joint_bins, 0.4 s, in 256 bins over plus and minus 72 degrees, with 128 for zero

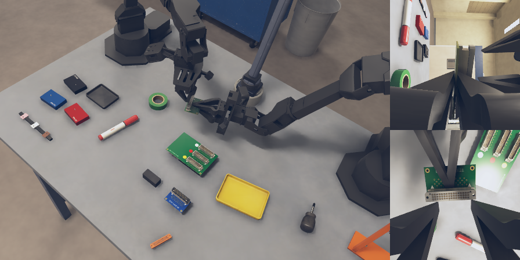R joints 63 15 82 0 82 132, 258 -82 165, 1 2 -100, 93 37 2, 32. L joints 72 28 119 3 -61 -94, 240 -59 123, 35 -93 6, -6 5 100, 0. Camera 780 241 811, -54 -29 -79, -57 82 9

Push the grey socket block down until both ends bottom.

128 126 127 128 132 128 186 130 122 133 140 135 125 0
